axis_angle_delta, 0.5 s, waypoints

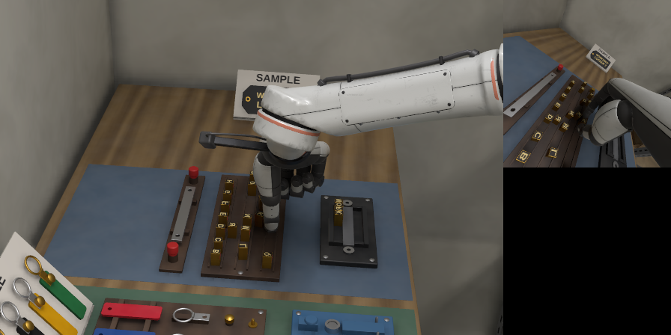R 583 -104 38, 3 -3 -100, 31 -95 4, 5, tips 22 47 176, 22 86 178, 9 62 105, -14 58 94, -30 55 84. Base. Camera 170 947 799, 34 -79 -51, -91 -41 3

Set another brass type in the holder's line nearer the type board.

position: 0.0 0.0 0.0; gripper: 0.0; thumb: -0.1 0.4 -0.1; index: 0.0 -0.7 -0.1; middle: 0.0 0.0 0.0; ring: 0.0 0.0 0.0; little: 0.0 0.0 0.0
